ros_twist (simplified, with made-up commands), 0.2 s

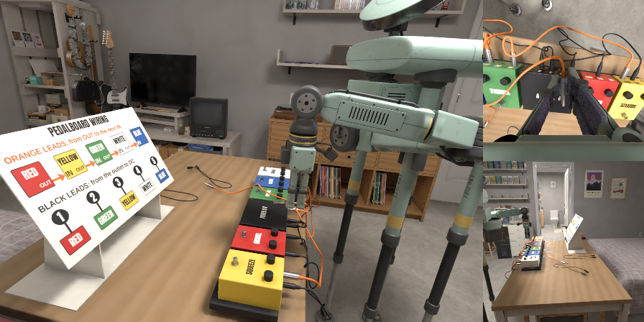R 478 254 905, 0 0 -100, 14 99 0, 12. Base. Camera 674 851 1216, -9 -94 -33, -100 7 5

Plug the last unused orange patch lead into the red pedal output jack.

twist: {linear: {x: -0.077, y: 0.124, z: 0.000}, angular: {x: -0.01, y: -0.01, z: -0.19}}
gripper: {position: 0.000}
cmd_vel: {linear: {x: 0.000, y: 0.000}, angular: {z: 0.00}}
